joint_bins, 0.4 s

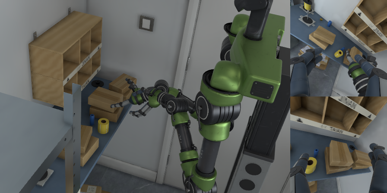R joints -6 -12 125 17 -58 62, 579 -201 222, 89 -31 -32, -14 -88 46, 126, tips 0 -83 140, 12 82 142, -12 82 142. L joints -51 -11 139 -23 -49 153, 450 -38 309, 82 0 -57, 30 -85 44, 82, tips 0 50 146, 12 -49 147, -12 -49 147. Torso joints 657. Base. Camera 59 1277 1320, 21 -79 -57, -94 -33 11

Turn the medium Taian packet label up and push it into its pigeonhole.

134 151 115 167 84 151 255 128 128 128 128 128 128 128 128 128 128 128 128 128 128 128 165 128 128 128 128 128 128 128 128 128 128 128 128 128
